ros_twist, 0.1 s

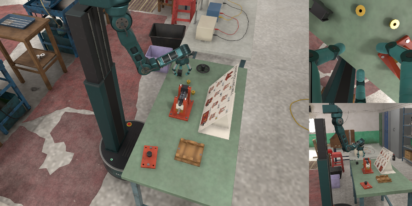R 365 272 157, 0 1 -100, 32 -95 -2, 66, tips 0 -41 152, 36 21 152, -36 21 152. Base. Camera 607 -955 1233, -23 62 -75, 95 32 -2

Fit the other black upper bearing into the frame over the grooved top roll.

twist: {linear: {x: -0.071, y: 0.196, z: -0.104}, angular: {x: -0.03, y: 0.01, z: 0.44}}
gripper: {position: 0.066}
thumb: {thumb_x: 0.000, thumb_y: 0.000, thumb_z: 0.000}
index: {index_x: 0.000, index_y: 0.000, index_z: 0.000}
middle: {middle_x: 0.000, middle_y: 0.000, middle_z: 0.000}
cmd_vel: {linear: {x: 0.000, y: 0.000}, angular: {z: 0.00}}
